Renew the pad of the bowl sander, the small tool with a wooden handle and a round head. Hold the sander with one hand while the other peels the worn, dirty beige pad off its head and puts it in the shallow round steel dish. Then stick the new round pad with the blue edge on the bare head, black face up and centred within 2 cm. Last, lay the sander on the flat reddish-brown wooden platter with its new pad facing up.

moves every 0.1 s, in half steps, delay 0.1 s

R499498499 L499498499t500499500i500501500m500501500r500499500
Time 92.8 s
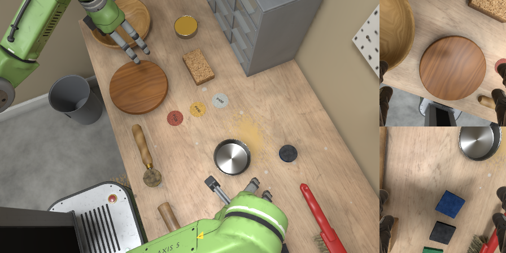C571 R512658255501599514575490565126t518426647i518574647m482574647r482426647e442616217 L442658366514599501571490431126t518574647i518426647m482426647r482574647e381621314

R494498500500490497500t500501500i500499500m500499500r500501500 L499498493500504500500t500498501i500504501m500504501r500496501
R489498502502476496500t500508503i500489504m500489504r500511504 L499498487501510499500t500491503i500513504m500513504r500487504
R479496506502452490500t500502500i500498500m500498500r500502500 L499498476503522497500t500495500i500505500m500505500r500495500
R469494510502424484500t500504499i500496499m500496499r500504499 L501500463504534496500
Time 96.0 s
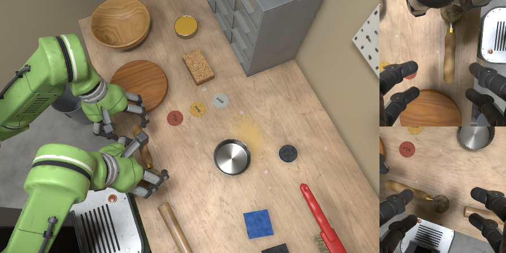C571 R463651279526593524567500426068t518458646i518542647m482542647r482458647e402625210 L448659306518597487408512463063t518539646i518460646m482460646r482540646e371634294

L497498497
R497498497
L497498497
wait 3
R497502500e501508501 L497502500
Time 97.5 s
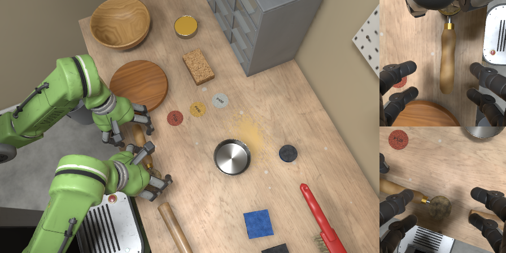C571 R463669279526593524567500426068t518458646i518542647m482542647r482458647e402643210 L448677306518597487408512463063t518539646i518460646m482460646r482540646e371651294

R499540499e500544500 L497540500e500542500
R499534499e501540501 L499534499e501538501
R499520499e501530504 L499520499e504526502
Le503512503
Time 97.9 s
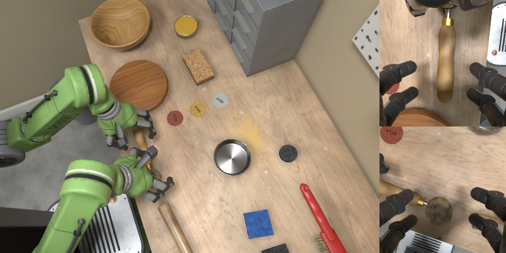C571 R463676279526593524567500426068t518458646i518542647m482542647r482458647e402651210 L448684306518598487408512462063t518539646i518460646m482460646r482540646e371658294

hold
hold
hold
L499500499
R497502500t500501500i500499500m500499500r500501500 L499504499t500499500i500502500m500502500r500498500
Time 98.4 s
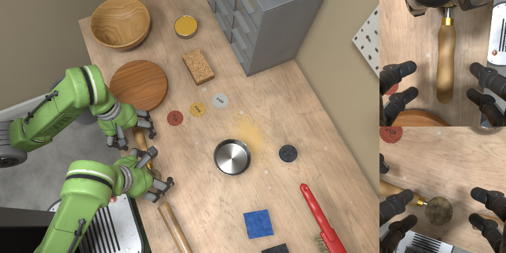C571 R463676279526593524567500426068t518458646i518542647m482542647r482458647e402651210 L448684306518597487408512463063t518539646i518460646m482460646r482540646e371659294

R496508501 L499510501499500501500t500495500i500508500m500508500r500492500
R497514503t500502500i500497500m500497500r500503500e501518504 L497518503498500504500t500496500i500504500m500504500r500496500e500498503
R496524504t500506499i500492499m500492499r500508499e501526504 L497528506497500506500t500493499i500510499m500510499r500490499e499494501
R496528507t500501500i500499500m500499500r500501500e500526503 L497536506496500507500t500499500i500501500m500501500r500499500e500494503
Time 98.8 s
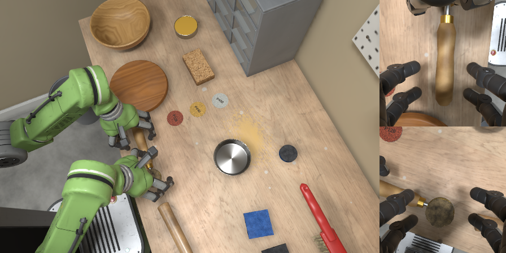C571 R462679280526593524567500426063t518460646i518539646m482539646r482461646e403654210 L447688307515598486408509462053t518535646i518466646m482466646r482534646e371659294

R496528504500500497500t500507499i500491499m500491499r500509499e496520498 L498536507497502506500t500499500i500502500m500502500r500498500e501498501
R497526503t500501501i500500501m500500501r500500501e496516496 L498530504498502504500t500492499i500511498m500511498r500489498
R496522501 L497524500t500499500i500501500m500501500r500499500
R496518498 L497518500t500495501i500505501m500505501r500495501
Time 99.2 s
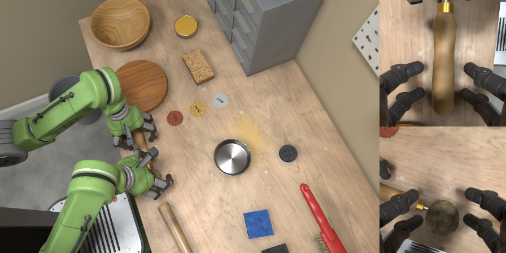C571 R462685281527593524567500426056t518464647i518536647m482536647r482464647e402658210 L447695308512598484407505463039t518529645i518474645m482474645r482526645e371659294

R499512499 L499510499t500493501i500507501m500507501r500493501
R499506499 L499506499t500489501i500511501m500511501r500489501
Lt500488500i500512500m500512500r500488500
R500502500 Lt500495500i500501500m500505500r500490500
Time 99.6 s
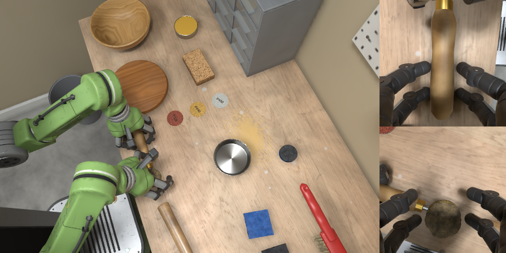C571 R462686280527593524567499426057t518463647i518536647m482536647r482464647e401659210 L447696308512598484407505463026t518521647i518479647m482480647r482522647e371660294

Lt500495498i500508497m500508497r500493498
Rt500505500i500495500m500495500r500506500 Lt500485493i500523490m500522490r500479491
Rt500510500 Lt500476489i500535482m500534482r500467484
Rt500505500i500494500m500494500 Lt500474487i500537480m500536480r500464482
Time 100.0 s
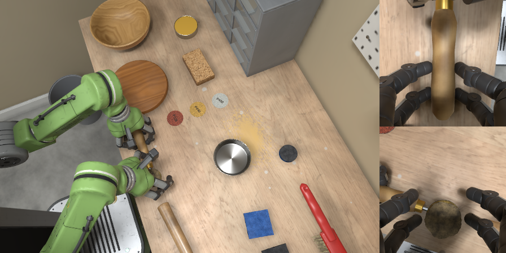C571 R462687281527593524567500426050t518467647i518534647m482534647r482467647e401659210 L447696308511598484407505463023t518520646i518481646m482482646r482520645e371660294

Rt500506500i500494500m500494500r500506500
Rt500502499i500498499m500498499r500502499 Lt500475488m500535481r500465483
Rt500507498i500492498m500491498r500509498
Rt500511496i500485495m500483495r500517495
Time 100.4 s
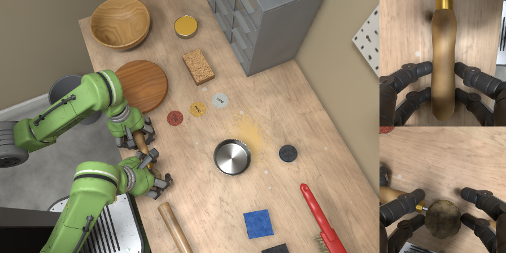C571 R462687281527593524567500426039t518473646i518528646m482531647r482469647e401659210 L447696308512598484407505463022t518519646i518481646m482482646r482520645e371660294

Rt500514496i500480494m500477493r500523493
Rt500509497i500486496m500480494r500521494
Rt500492503i500509503m500497500r500503500
R499496499501500501500i500514505
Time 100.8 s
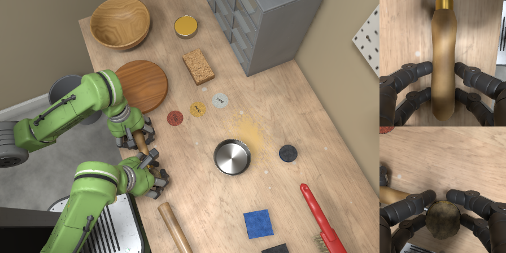C571 R462687281527593524567500426013t518484643i518513642m482528646r482472646e401659210 L447696308512598484407505463022t518519646i518481646m482482646r482520645e371660294

R500496497503500503500m500497501
R500496497505500506500t500496501m500495500r500503500
R502494496510500510500r500504500
R503492494515500513500i500501500m500495499
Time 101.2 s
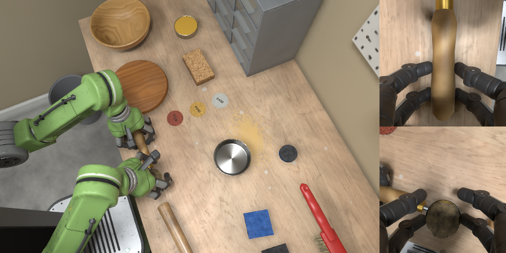C571 R462686280523593528567506426036t518474646i518526646m482529647r482471647e402659209 L447696308512598484407505463022t518519646i518481646m482482646r482520645e371660294

R503490494518500516500m500495499r500506499
R506486495517500515500m500494499r500506499
R509478497512500510500r500507499
R510470499505500506500
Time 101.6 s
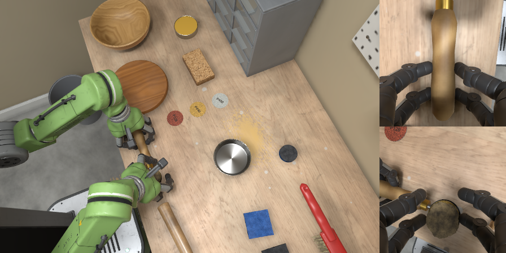C571 R463683280514591539566521427037t518474646i518526646m482528647r482471647e404659208 L447696308512598484407505463022t518519646i518481646m482482646r482520645e371660294

R513462502499500499500m500493498r500507498
R514464503495500494500r500507498
R508472503493500496500r500508498
R504482502494500497500m500492498
